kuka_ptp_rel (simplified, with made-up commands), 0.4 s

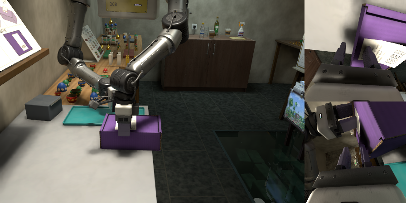R joints 18 10 -59 79 116 13 -2, 504 80 927, 76 63 -17, -13 -11 -98, 27. L joints 65 8 -99 41 81 -63 -46, 637 111 908, 2 0 -100, -99 -12 -2, 48. Torso joints 529. Base. Camera 1405 285 1340, -92 -10 -38, -12 99 4

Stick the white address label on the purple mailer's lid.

R: PTP_REL {A1 -0.72, A2 6.84, A3 -3.30, A4 9.10, A5 6.02, A6 4.16, A7 -3.11}
R: GRIP(45.3)
L: PTP_REL {A1 0.41, A2 0.99, A3 -0.12, A4 2.07, A5 -0.34, A6 -0.30, A7 1.13}
L: GRIP(47.4)
